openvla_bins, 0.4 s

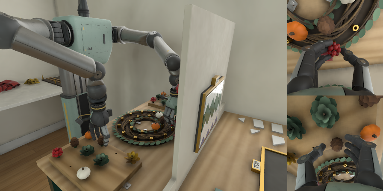R -187 195 719, 0 94 34, -62 -27 73, 52, tips 0 -35 145, 23 33 147, 0 34 147, -23 33 147. L 162 138 865, 0 94 33, 78 -21 59, 33, tips 0 23 144, 23 -15 144, 0 -28 147, -23 -16 145. Base. Camera 470, 0 -94 -34

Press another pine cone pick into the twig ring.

128 128 128 128 128 128 60 128 138 128 128 118 128 128 118 128 128 118 128 128 135 131 128 128 127 37 128 125 126 128 130 127 128 123 132 128 128 128 128 128 128
